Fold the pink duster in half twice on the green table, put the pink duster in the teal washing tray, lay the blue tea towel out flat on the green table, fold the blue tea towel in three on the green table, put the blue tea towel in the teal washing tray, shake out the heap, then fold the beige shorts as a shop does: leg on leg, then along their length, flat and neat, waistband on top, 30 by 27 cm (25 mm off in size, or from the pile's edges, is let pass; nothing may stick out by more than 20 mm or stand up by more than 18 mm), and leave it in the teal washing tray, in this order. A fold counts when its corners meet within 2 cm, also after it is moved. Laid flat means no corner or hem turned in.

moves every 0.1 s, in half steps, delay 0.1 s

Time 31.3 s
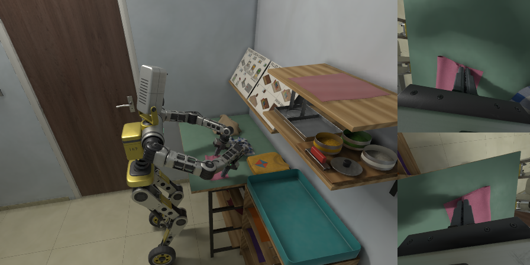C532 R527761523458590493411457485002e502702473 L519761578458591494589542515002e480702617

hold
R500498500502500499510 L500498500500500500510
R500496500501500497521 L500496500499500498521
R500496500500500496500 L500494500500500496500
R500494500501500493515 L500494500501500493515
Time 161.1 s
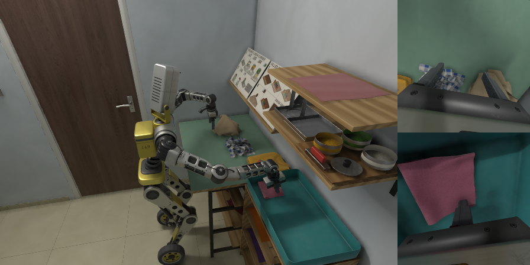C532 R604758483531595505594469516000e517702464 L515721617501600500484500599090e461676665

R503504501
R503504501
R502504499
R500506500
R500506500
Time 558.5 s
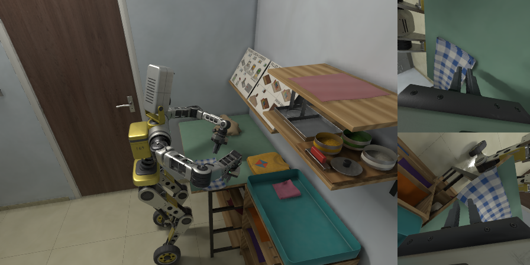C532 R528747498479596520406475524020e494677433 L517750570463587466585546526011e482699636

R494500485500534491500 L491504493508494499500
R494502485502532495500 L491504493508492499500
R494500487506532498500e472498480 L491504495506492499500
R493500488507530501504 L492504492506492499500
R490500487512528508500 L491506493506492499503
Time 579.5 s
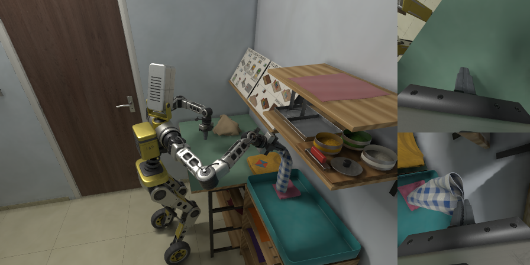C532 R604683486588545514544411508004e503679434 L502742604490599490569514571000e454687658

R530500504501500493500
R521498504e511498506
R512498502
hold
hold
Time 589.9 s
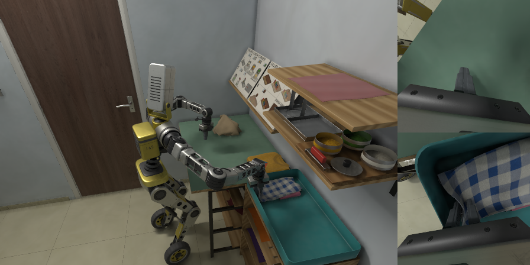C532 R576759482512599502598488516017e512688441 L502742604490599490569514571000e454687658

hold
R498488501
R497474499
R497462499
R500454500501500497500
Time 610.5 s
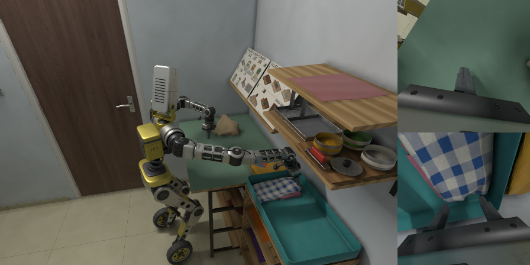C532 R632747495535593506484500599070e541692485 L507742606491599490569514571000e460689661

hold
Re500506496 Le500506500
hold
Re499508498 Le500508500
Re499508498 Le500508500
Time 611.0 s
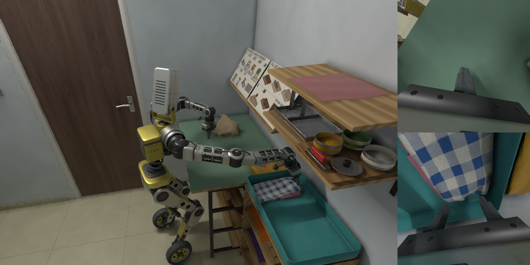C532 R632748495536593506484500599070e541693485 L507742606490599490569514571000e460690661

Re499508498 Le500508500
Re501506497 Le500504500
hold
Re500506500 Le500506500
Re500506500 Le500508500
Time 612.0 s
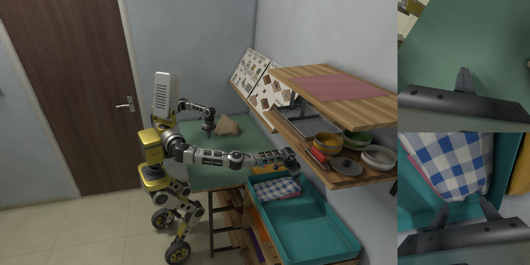C532 R632748495535593506484500599070e541697484 L507742606490599490569514571000e460694661

hold
Re500508500 Le500508500
Re500506500 Le500504500
Re500506500 Le500506500
Re500504500 Le500504500
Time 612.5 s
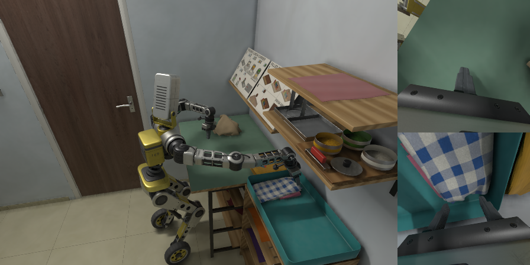C532 R632748495536593506484500599070e541698484 L507742606490599490569514571000e460695661

Re500504500 Le500504500
Re500504500 Le500504500
Re500504500 Le500504500
Re500504500 Le500504500
Re500504500 Le500504500
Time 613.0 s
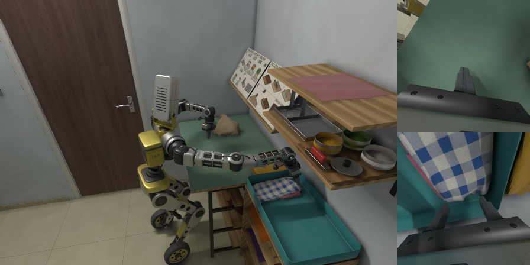C532 R632747495536593506484500599070e541700484 L507742606490599490569514571000e460696661

hold
Re500502500 Le500502500
hold
Re500502500 Le500504500
hold
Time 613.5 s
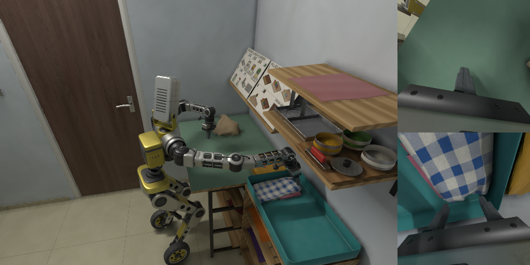C532 R632747495536593506484500599070e541700484 L507742606490599490569514571000e460697661

hold
Re500502500 Le500502500
hold
hold
hold
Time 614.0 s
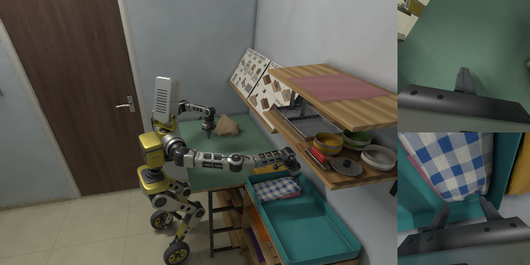C532 R632747495536593506484500599070e541701484 L507742606490599490569514571000e460698661

hold
R497504499500496500500
R496508500501492497500
R496510500500488496500
R496512500500486496500
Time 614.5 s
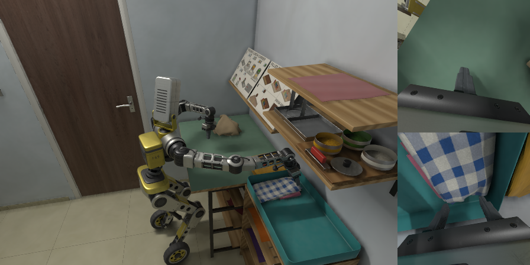C532 R631748495536593507480500598070e540702481 L507742606490599490569514571000e460697661

R497516499502484495500
R497518499502482495500
R498518501502484495500
R501518502503486497500
R503522501
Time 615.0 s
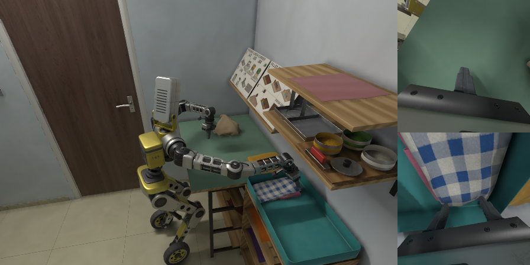C532 R631753495539591514466500594070e538705475 L507742606490599490569514571000e460698661

R503524503
R503522503
R504520500
R504514500
R504510500
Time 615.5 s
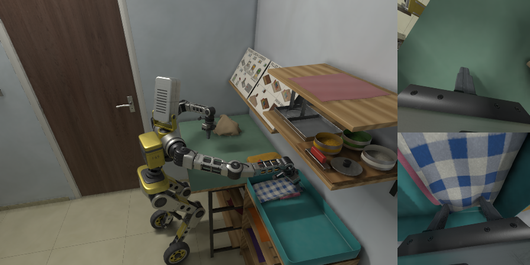C532 R632759495539591515464500593070e539708477 L507742606490599490569514571000e460697661

hold
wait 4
R500504500
hold
R503506501
hold
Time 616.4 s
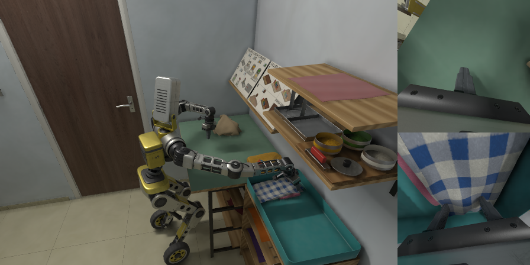C532 R632759495539591516464500593070e539708478 L507742606490599490569514571000e460698661

R503506501
R503508501
R503508501499500498504
R502508499
R503508497498500501504
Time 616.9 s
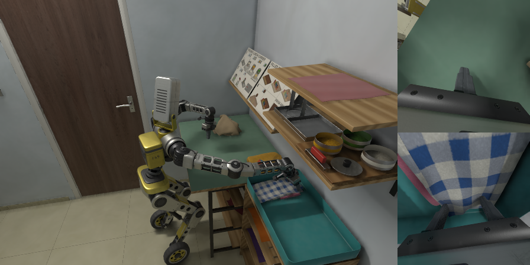C532 R632760495540590516464500593074e539708479 L507742606490599490569514571000e460698661

R503508497
R503508497498500501503
hold
R503508497500500500504
R504510494
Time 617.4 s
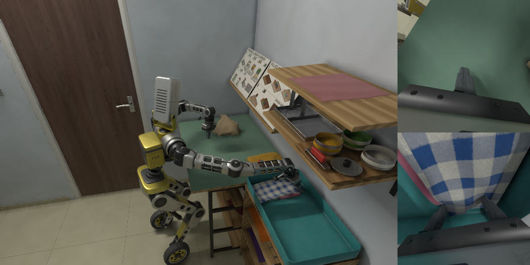C532 R633760494539591516463499593084e540708481 L507742606490599490569514571000e460698661

R505510496497500499503
R504510494
R504510494498500501503
R504512494
R502512495496500500504
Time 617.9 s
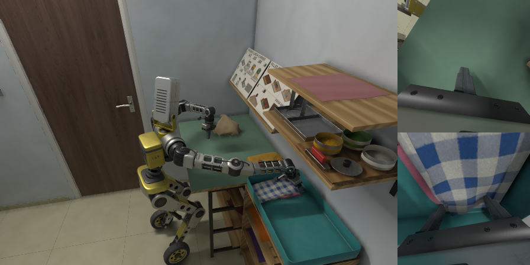C532 R634760494539590517463498593090e540708483 L507742606491599490569514571000e460698661

R504512494
R502512495
R502512495
hold
hold
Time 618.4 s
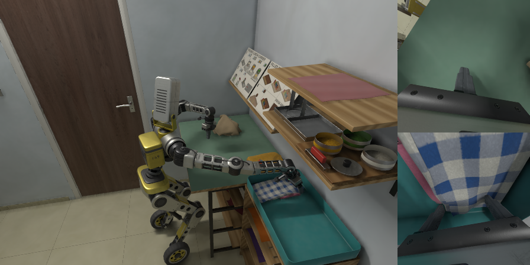C532 R634760493539590517463499593095e540707484 L507742606491599490569514571000e460698661

R502506495
R500498496
R498486496
R497474497
R497464497
R497464499
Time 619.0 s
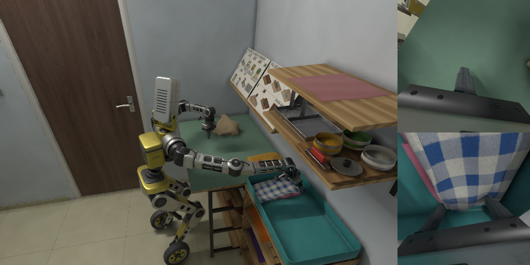C532 R633757493539591515463500593094e540706481 L507742606490599490569514571000e460698661

R496466500
R496470500
R497476499
R497484499
R498492501
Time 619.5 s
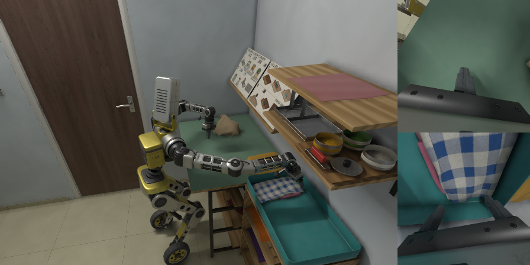C532 R632748492539591515463501593094e539703478 L507742606490599490569514571000e460697661

hold
hold
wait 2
R499498492497496499493
R497496484494490496481
R497496477488484492500
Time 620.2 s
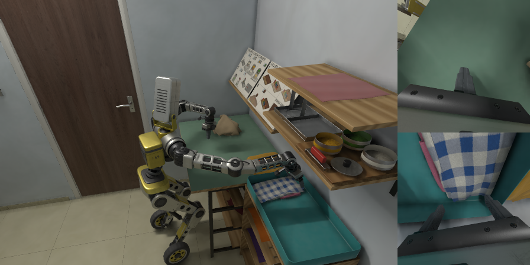C532 R632747492539591515462501592087e539703477 L507742606490599490569514571000e460697661

R497496473485480491487
R495496469483478490500
R496496467482476488486
R497498464482476488500
R500498465484476489488
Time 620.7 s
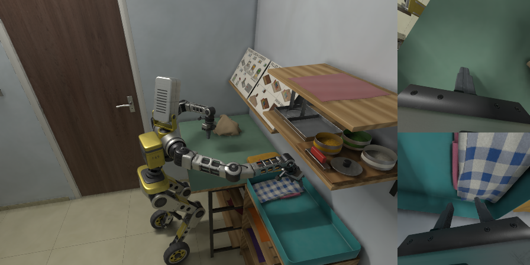C532 R631746484545589510446518582048e535704468 L507742606490599490569514571000e460698661

R500498465484476489500
R500500465484476489488
R502504464483474490500
R503504466483474490489
R502506464485474491500
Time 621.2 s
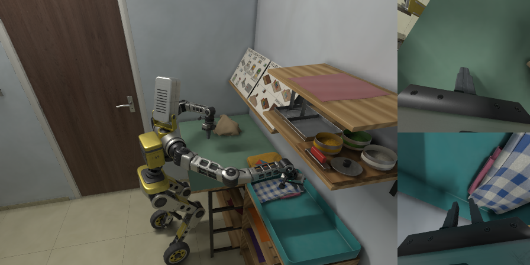C532 R631746475552585508431536563024e531705461 L507742606490599490569514571000e460698661

R504508463485474491494
R505508465485476491500
R503508472488480492495
R502508480491486495500
R502506484494490496500
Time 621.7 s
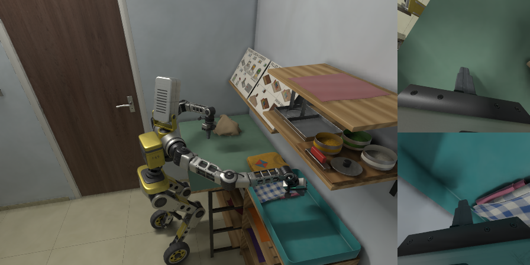C532 R632748466557582509423549541000e529706457 L507742606490599490569514571000e460698661

R502502490497494497500
hold
hold
hold
R499500507504504500500
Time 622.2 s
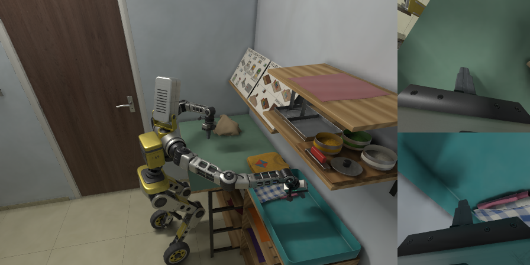C532 R632749463558581509422552535000e528707456 L507742606490599490569514571000e460698661

R498500512508510503510
R497502514511516506507
R497502519516520506500
R499502522518522505504
R499504522518524505508
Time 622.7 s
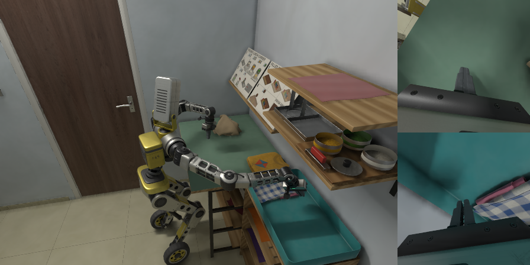C532 R632749467556582510426544550006e529707457 L507742606490599490569514571000e460698661

R499504522518524507500
R499504522518524507504e505492507
R501504522518524505500e505496507
R500504520518524505503e505500507
R500506520520524506500
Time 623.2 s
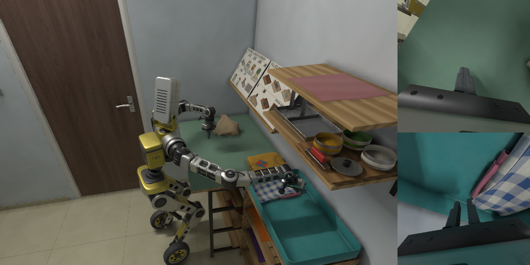C532 R632750473554583512438530573019e530706459 L507742606490599490569514571000e460698661

R500504520520524506503
R500506520518524507500
R501506522516524506500
R502506519516526506500
R502506519518526507505
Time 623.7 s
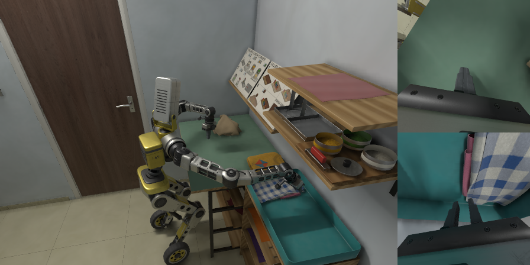C532 R632752479552584514456512589022e532707461 L507742606490599490569514571000e460698661

R502508519518524507500
R503510518517524508500
R505512515516524506500
R505514511516524506503
R505520507511516504500
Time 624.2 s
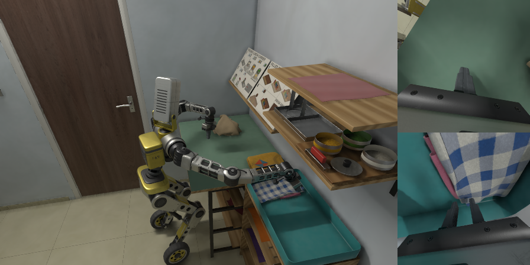C532 R633754483550585516478495597030e534708465 L507742606490599490569514571000e460698661

R505526507505508502500
R503524503
R503518501
R502510499
R502506499500500500500
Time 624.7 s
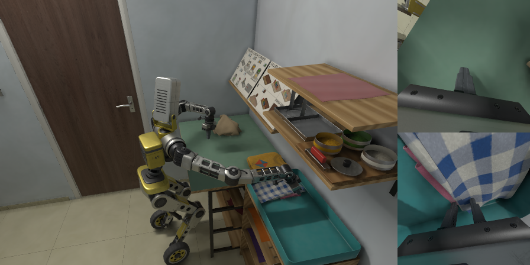C532 R634760484549585516484490598030e535710468 L507742606490599490569514571000e460698661

hold
R500502500
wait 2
R500504500500500500497
R501504497
R501502497500500500497
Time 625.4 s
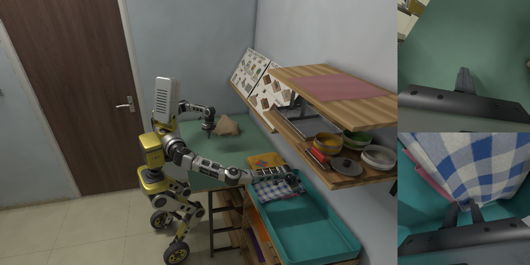C532 R634760484549585516484490598027e535711468 L507742606490599490569514571000e460698661

R501502497
R501504497500500500497
R501504497
R501504497501500502497
R500504496
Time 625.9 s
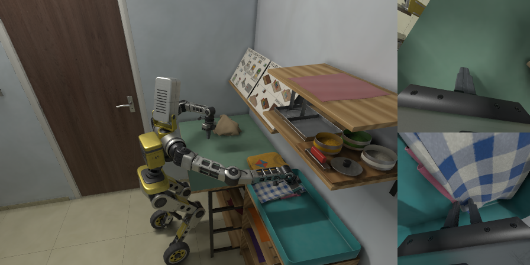C532 R634760483550585516484490598019e535711468 L507742606490599490569514571000e460698661

R500504496500500500497
hold
R500504496
hold
hold
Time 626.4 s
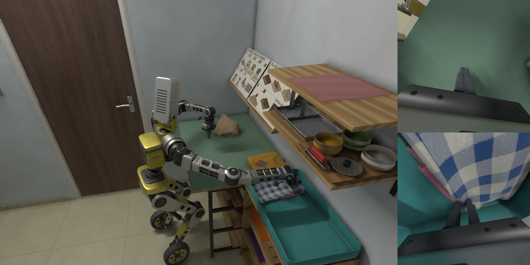C532 R634760483550585517484490598016e535711469 L507742606490599490569514571000e460698661

R501504497
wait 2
R499498498
R499492498498500501503
R502482499
R503474501500500500504
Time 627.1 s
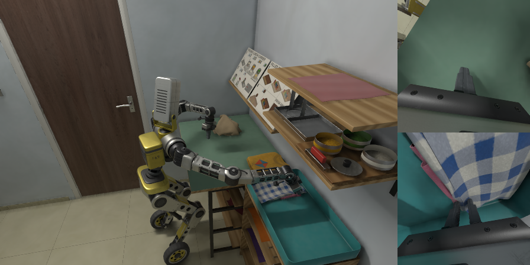C532 R634759482549586516484490598019e535710468 L507742606490599490569514571000e460698661

R503472501
R503472501500500500505
R504474500
R508474503
R507482501
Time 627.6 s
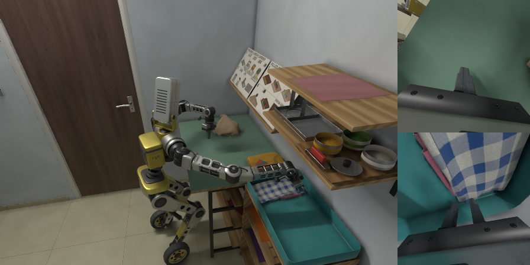C532 R635751482549586516484490598028e536707469 L507742606490599490569514571000e460698661

R507488501
hold
R501498502500500500503
R500500500
hold
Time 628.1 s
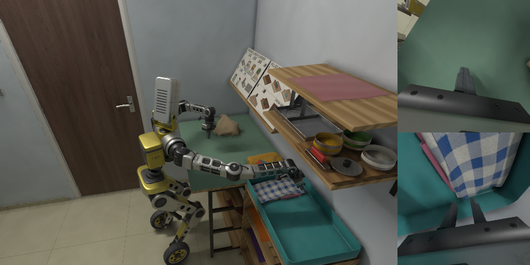C532 R636749483549586516484490598031e537706472 L507742606490599490569514571000e460698661

hold
hold
R502500504498500496496
R504500509495500493490
R507502512491500493500
R510504513488500492493
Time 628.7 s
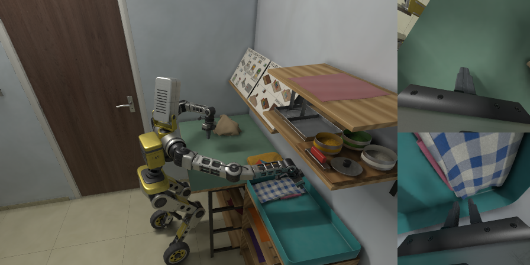C532 R637749484552584514484493598021e536706471 L507742606490599490569514571000e460698661

R512504517486500489500
R511504515485500487494
R512506512485500487500
R515508509485498487500
R516512506490498491500
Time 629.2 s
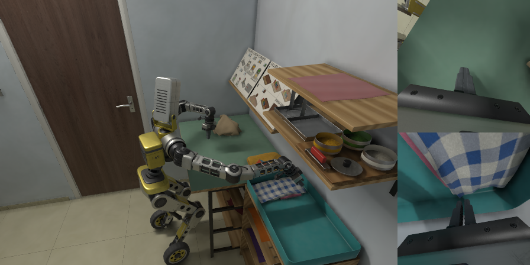C532 R640750488561579503484508598006e536708470 L507742606490599490569514571000e460698661

R514514503493500494494
R513516501
R512520502
R509522500
R507522497
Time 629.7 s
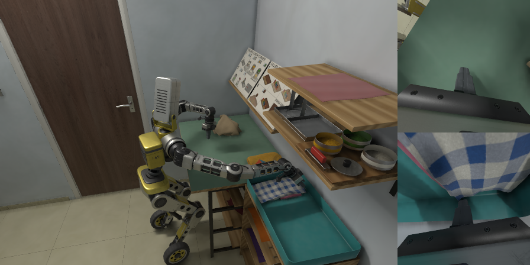C532 R644755488564577500484514598000e538710475 L507742606490599490569514571000e460698661

R505520491
R503518488
R504514485
R504508483
R503504486
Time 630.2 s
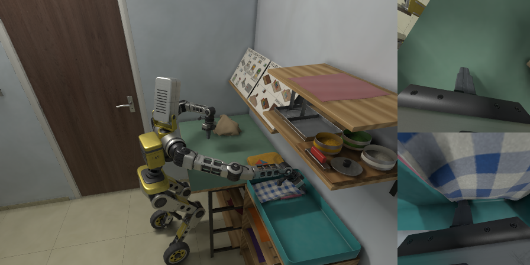C532 R645760486564577500484513598000e538712478 L507742606490599490569514571000e460698661

R502502490
hold
R499500498
hold
hold
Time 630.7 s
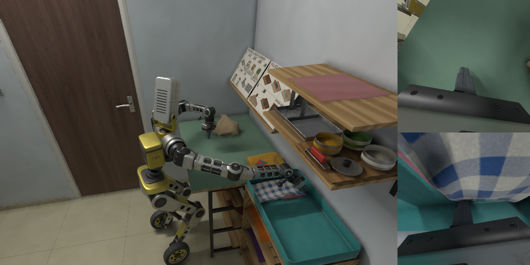C532 R645760484564577500484513598000e538712479 L507742606490599490569514571000e460698661

hold
R499494494
R499484487
R495476483494490501500
R489474481488480503500
R487472480486476502500e489482465
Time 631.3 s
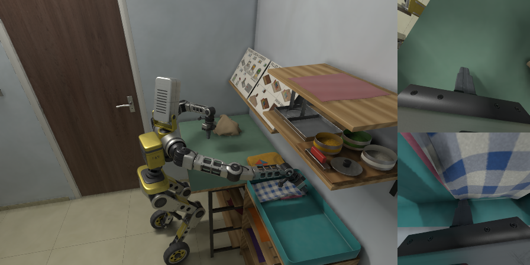C532 R645757481564577500481515597000e538711476 L507742606490599490569514571000e460698661

R486474478486474502500
R483478475486474502500
R483484477486474502500
R483490477486474502500
R485492476483472501500
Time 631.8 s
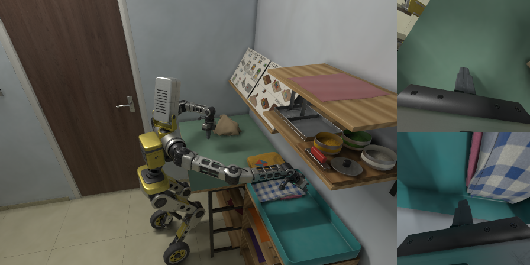C532 R640751475562579505458528587000e535707467 L507742606490599490569514571000e460698661

R484494474483472501500
R484496474485474500500
R485496476485474500500
R485496476485474500500
R486498478485478500500
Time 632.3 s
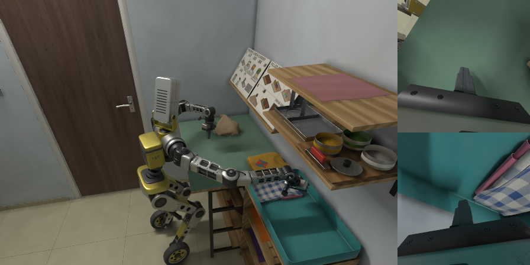C532 R636749468560580508438539568000e531707461 L507742606490599490569514571000e460698661

R488500481487480499500
R492500486489484500500
R495500489494488501500
R498498494
hold
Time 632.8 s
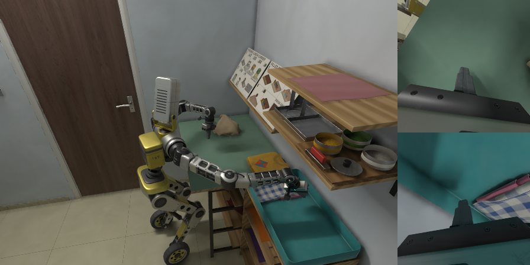C532 R633749464558581509427546551000e529706457 L507742606490599490569514571000e460698661

hold
hold
R500496500 L500496500
R500484500e500480500 L500484500e500482500
R500468500e500462500 L500468500e500464500
R500454500e500452500 L500456500e500454500
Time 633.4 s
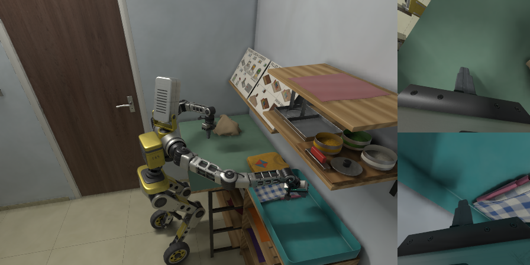C532 R633747464558581510427546551000e529705457 L507740606490599490569514571000e460696661

R500450500e500452500 L500448500e500452500
R500444500e500452500 L500444500e500450500
R500450500e500454500 L500450500e500452500
R500458500e500458500 L500458500e500458500
R499468498e500464500 L500468500e500464500
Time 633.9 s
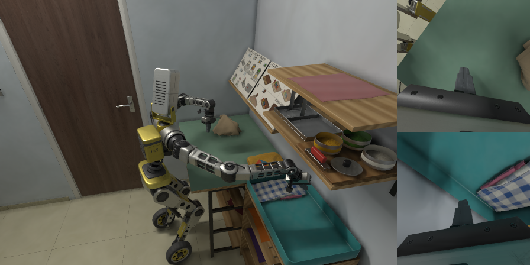C532 R633733464558581510427546551000e529691457 L507726606490599490569514571000e460683661

R500482500e500472500 L500482500e498474501
R500496500
hold
hold
hold
